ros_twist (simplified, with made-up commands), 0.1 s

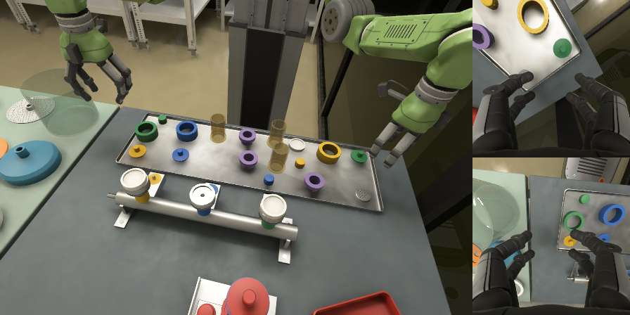R 441 -291 146, 0 0 -100, -19 98 0, 60, tips 18 -38 146, 18 38 146, -18 38 147, -18 -38 146. L 378 383 104, 0 0 -100, -82 57 0, 65, tips 18 45 147, 18 -36 147, -18 -36 147, -18 34 147. Base. Camera 852 132 518, -63 -14 -76, -27 96 4

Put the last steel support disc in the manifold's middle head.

right_twist: {linear: {x: 0.000, y: 0.000, z: 0.000}, angular: {x: 0.00, y: 0.00, z: 0.00}}
right_gripper: {position: 0.061}
right_thumb: {thumb_x: 0.000, thumb_y: 0.000, thumb_z: 0.000}
right_index: {index_x: 0.000, index_y: 0.000, index_z: 0.000}
right_middle: {middle_x: 0.000, middle_y: 0.000, middle_z: 0.000}
right_ring: {ring_x: 0.000, ring_y: 0.000, ring_z: 0.000}
left_twist: {linear: {x: 0.033, y: -0.008, z: 0.015}, angular: {x: 0.00, y: -0.01, z: -0.45}}
left_gripper: {position: 0.048}
left_thumb: {thumb_x: 0.000, thumb_y: -0.025, thumb_z: 0.000}
left_index: {index_x: 0.000, index_y: 0.018, index_z: 0.000}
left_middle: {middle_x: 0.000, middle_y: -0.035, middle_z: 0.000}
left_ring: {ring_x: 0.000, ring_y: 0.034, ring_z: 0.000}
cmd_vel: {linear: {x: 0.000, y: 0.000}, angular: {z: 0.00}}
